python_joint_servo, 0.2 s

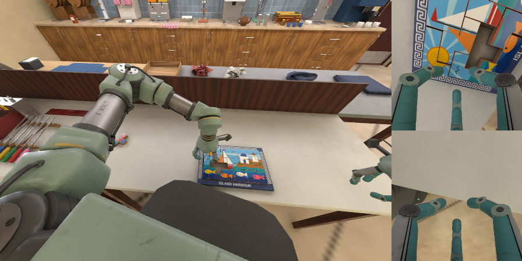R joints 116 72 -124 101 -113 96 -91, 431 -467 139, 0 0 -100, -3 -100 0, 44, tips 0 -30 146, 26 15 147, -26 15 146. L joints 93 25 -113 114 -119 81 -53, 418 80 48, 0 -2 -100, -50 -86 2, 51, tips 0 33 147, 30 -18 147, -29 -16 147. Torso joints 355. Base. Head 19 48. Camera 100 23 588, 63 22 -75, 32 -95 0
right.servo_j([2.033, 1.264, -2.167, 1.764, -1.972, 1.671, -1.595])
right.gripper.move(0.044)
right.move_thumb(0.000, -0.030, 0.146)
right.move_index(0.026, 0.015, 0.147)
right.move_middle(-0.026, 0.015, 0.146)
left.servo_j([1.628, 0.433, -1.968, 1.992, -2.083, 1.409, -0.930])
left.gripper.move(0.051)
left.move_thumb(0.000, 0.033, 0.147)
left.move_index(0.030, -0.018, 0.147)
left.move_middle(-0.029, -0.016, 0.147)
torso.move(0.355)
base.move(0.000, 0.000, 0.000)
head.move(0.328, 0.839)

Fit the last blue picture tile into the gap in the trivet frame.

right.servo_j([2.034, 1.264, -2.167, 1.768, -1.973, 1.673, -1.592])
right.move_thumb(0.000, -0.029, 0.146)
right.move_middle(-0.025, 0.014, 0.146)
left.servo_j([1.653, 0.595, -1.980, 2.073, -2.098, 1.423, -0.861])
left.gripper.move(0.050)
left.move_index(0.029, -0.016, 0.147)
left.move_middle(-0.028, -0.016, 0.147)
head.move(0.327, 0.839)
